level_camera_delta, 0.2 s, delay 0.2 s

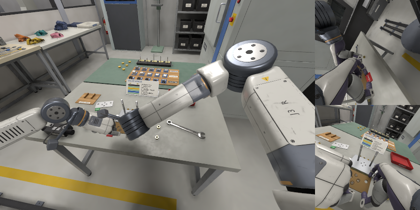R -124 447 322, -31 95 4, 15 0 99, 31, tips 16 15 112, 16 77 113, 6 45 62, -10 43 56, -22 42 51. L -208 452 299, 5 94 34, -99 0 14, 13, tips 18 -27 107, 19 -65 108, 6 -45 63, -10 -43 56, -22 -42 51. Base. Head -2 43. Camera 533, 0 68 73, 100 0 0

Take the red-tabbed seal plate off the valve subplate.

R500545499500500500485t500520495i503481493m500500500r500500500l500500500 L499545499500500500487t500486493i502515492m500500500r500500500l500500501 B500500500
